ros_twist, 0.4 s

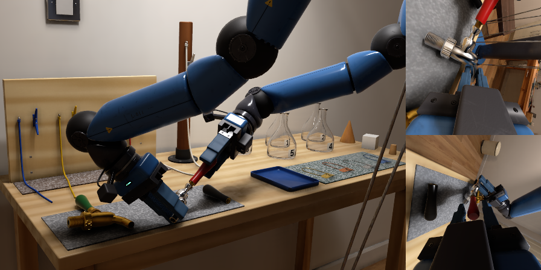R 394 249 90, -22 83 -52, -51 36 79, 40. L 326 368 30, -37 -62 -69, -76 -23 61, 16. Camera -335 782 357, 80 -57 -22, -57 -82 3

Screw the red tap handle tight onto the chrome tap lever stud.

right_twist: {linear: {x: 0.000, y: -0.002, z: -0.001}, angular: {x: 0.46, y: -1.72, z: 1.10}}
right_gripper: {position: 0.040}
left_twist: {linear: {x: 0.000, y: 0.000, z: 0.000}, angular: {x: 0.00, y: 0.00, z: 0.00}}
left_gripper: {position: 0.000}
